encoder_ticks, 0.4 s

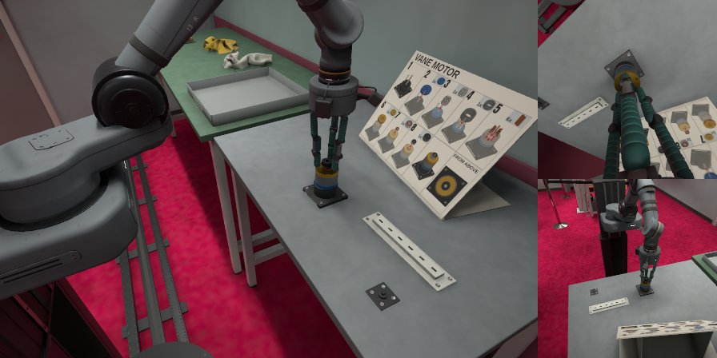R joints -20 22 38 100 -13 49 157, 595 43 109, 0 0 -100, -15 99 0, 35. Torso joints 833. Base. Camera 209 -477 535, 32 73 -60, 90 -43 -5
1818,2298,2483,3185,1904,2601,3832,35,833,0,0,2048

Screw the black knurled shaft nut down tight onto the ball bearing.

1874,2219,2479,3202,1908,2586,3431,35,833,0,0,2048
